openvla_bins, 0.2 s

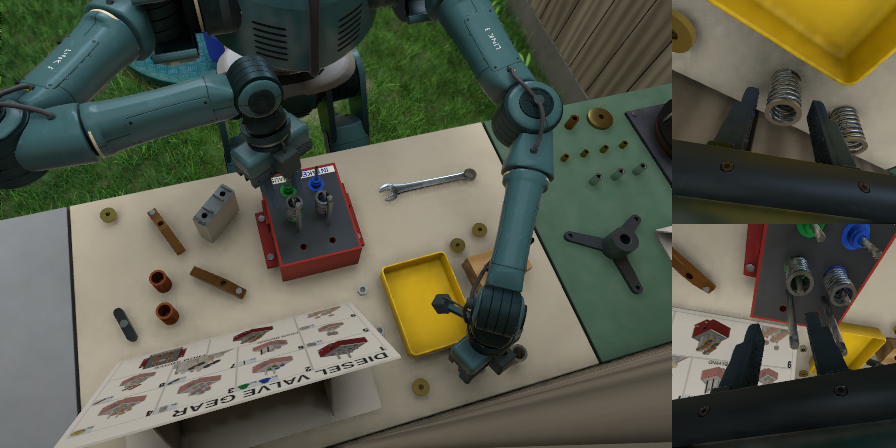R -83 -52 782, 10 59 80, 73 -59 34, 39. L 244 246 833, 10 60 79, 81 -51 29, 46. Base. Camera 881, 5 -43 -90

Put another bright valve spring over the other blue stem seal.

99 143 109 129 132 138 120 128 129 129 128 128 128 41 128 128 128
